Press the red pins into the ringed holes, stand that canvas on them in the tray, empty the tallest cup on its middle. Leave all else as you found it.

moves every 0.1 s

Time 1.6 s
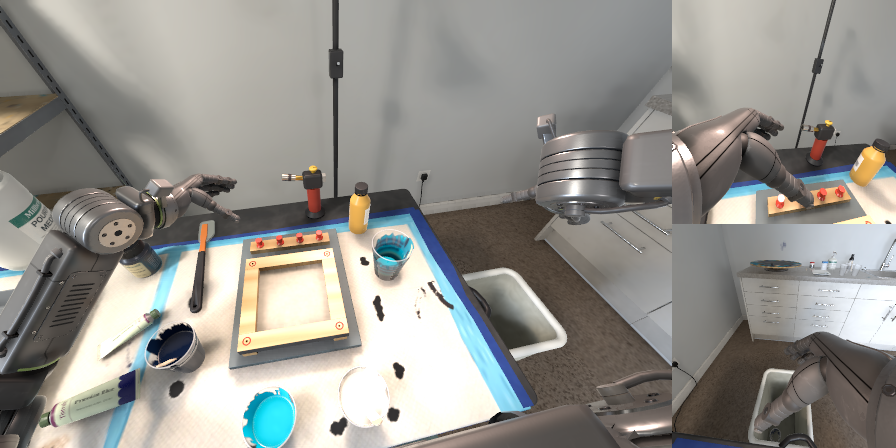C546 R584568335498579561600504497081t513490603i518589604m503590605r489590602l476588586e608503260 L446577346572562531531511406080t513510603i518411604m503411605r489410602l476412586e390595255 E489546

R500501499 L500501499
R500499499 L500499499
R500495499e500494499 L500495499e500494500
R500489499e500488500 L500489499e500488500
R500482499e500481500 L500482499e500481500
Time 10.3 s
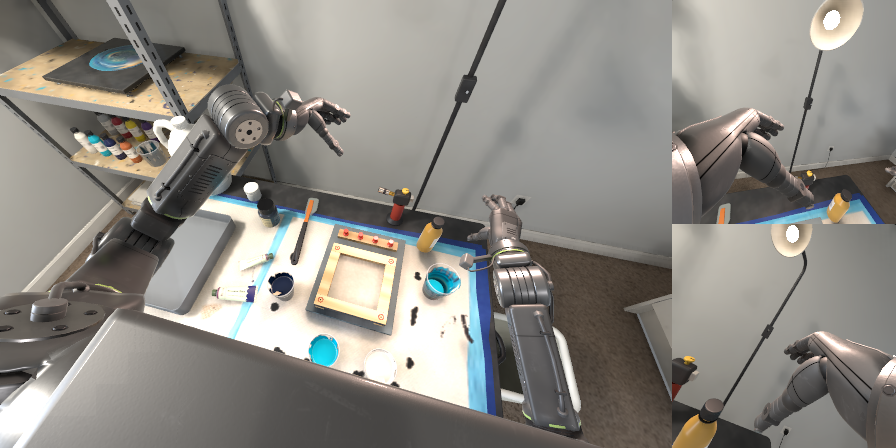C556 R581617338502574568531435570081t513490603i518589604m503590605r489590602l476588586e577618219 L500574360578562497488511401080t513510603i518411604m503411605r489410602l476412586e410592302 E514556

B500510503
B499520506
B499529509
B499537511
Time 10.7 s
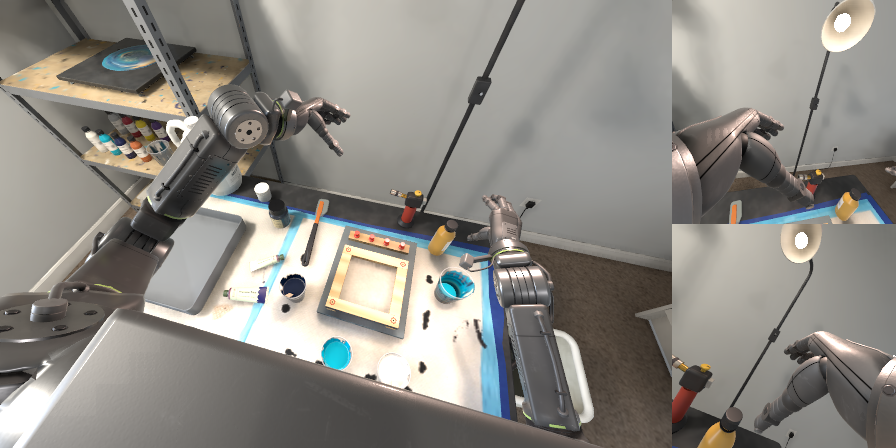C556 R581617338502574568531435570081t513490603i518589604m503590605r489590602l476588586e578618218 L500574360578562497488511401080t513510603i518411604m503411605r489410602l476412586e412592302 E514556

B498544513
B498550515
B498555517
B497560518
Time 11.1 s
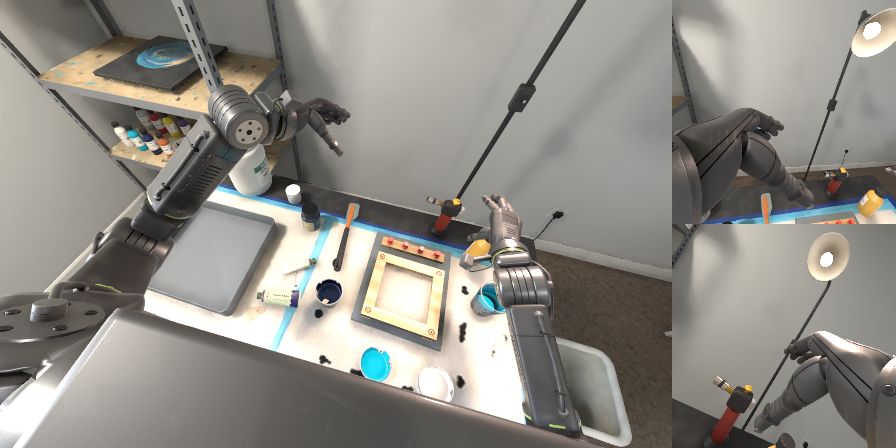C556 R581617338502574568531435570081t513490603i518589604m503590605r489590602l476588586e580618218 L500574360578562497488511401080t513510603i518411604m503411605r489410602l476412586e414592302 E514556

B497563519
B497565520
B497565521
B497565520
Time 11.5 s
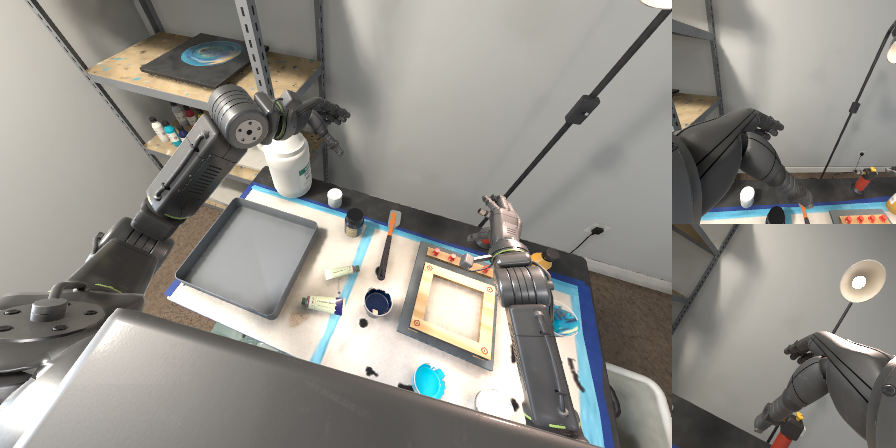C556 R581617338502574568531435570081t513490603i518589604m503590605r489590602l476588586e580618218 L500574360578562497488511401080t513510603i518411604m503411605r489410602l476412586e415592302 E514556

B497563519
B497560518
B498556517
B498551516
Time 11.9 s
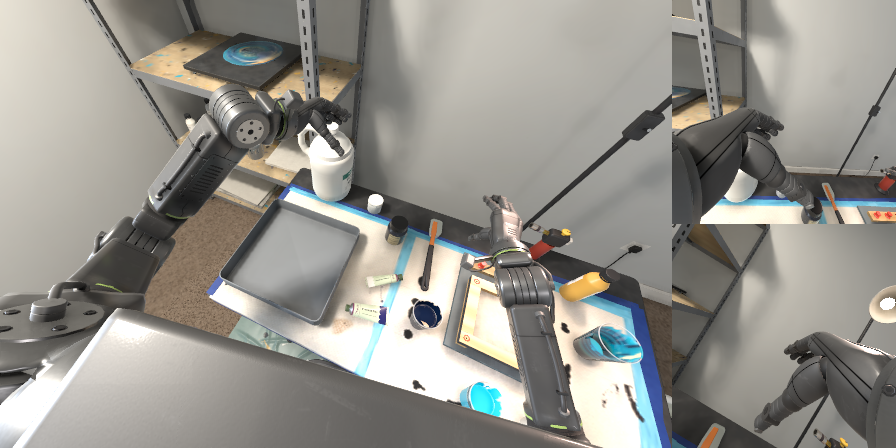C556 R583616338502573568531435569081t513490603i518589604m503590605r489590602l476588586e583618219 L501574360579562497488511401080t513510603i518411604m503411605r489410602l476412586e417592304 E514556

B498544514
B499537511
B499529509
B499521506
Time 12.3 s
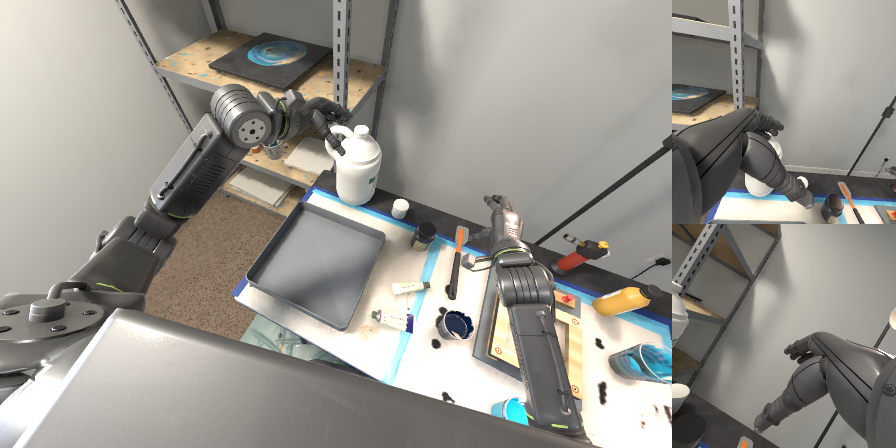C556 R583616338502574568531435570081t513490603i518589604m503590605r489590602l476588586e581618219 L501574360578562497488511401080t513510603i518411604m503411605r489410602l476412586e415592303 E514556

B500512504
hold
hold
hold
